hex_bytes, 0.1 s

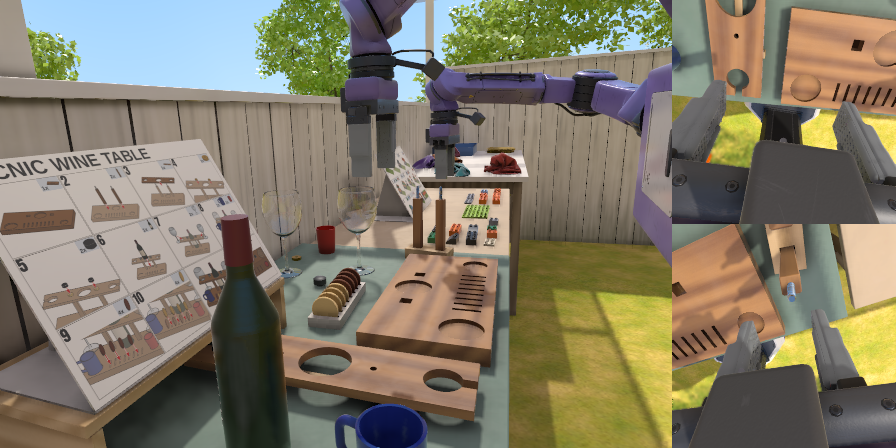R 272 154 1132, 1 100 -1, 52 1 86, 46. L 55 73 672, 0 100 0, 43 0 90, 94. Base. Camera 1153, -1 24 97, 100 5 0

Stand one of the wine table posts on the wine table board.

80280D807800800800838800800800800800800000800800800
